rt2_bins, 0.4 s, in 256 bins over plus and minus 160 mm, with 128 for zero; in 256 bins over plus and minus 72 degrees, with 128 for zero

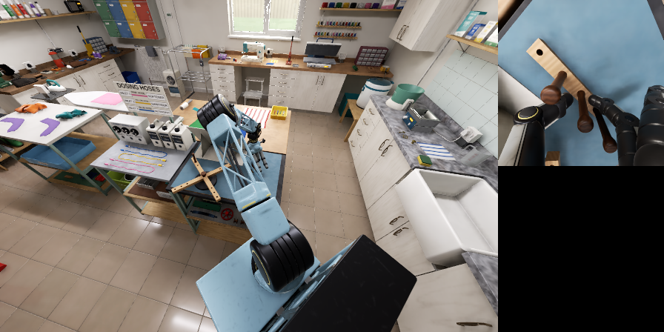R 680 -408 67, -7 1 -100, -99 8 7, 26, tips 0 -26 176, 30 119 162, 0 24 178, -30 125 157. Base. Camera 4 155 947, 54 -41 -73, -61 -79 0

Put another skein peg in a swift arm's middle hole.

0 128 128 128 128 128 128 236 128 133 128 128 128 128 128 122 128 128 128 128 128 128 128
